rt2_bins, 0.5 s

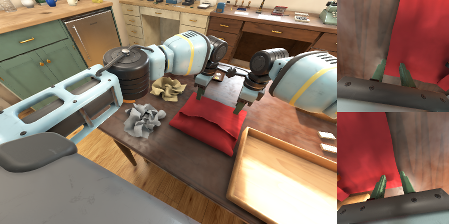R 667 -85 25, 0 1 -100, 99 -12 0, 36. L 685 81 23, -1 1 -100, -99 12 1, 36. Base. Head 25 50. Camera 220 33 423, 58 27 -77, 42 -91 0

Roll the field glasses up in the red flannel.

0 128 128 117 127 127 128 171 128 128 117 128 128 128 173 128 128 128 128 128
